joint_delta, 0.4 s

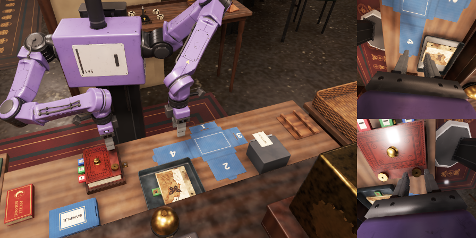R joints 66 14 109 105 18 137 105, 401 27 99, 0 0 -100, -96 -29 0, 40. L joints 165 43 11 122 -33 -72 -21, 420 293 173, 0 0 -100, 97 26 0, 40. Torso joints 707. Base. Camera 1093 242 869, -72 5 -69, 8 100 0

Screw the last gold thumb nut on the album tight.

R611575547534580583429500 B500500500
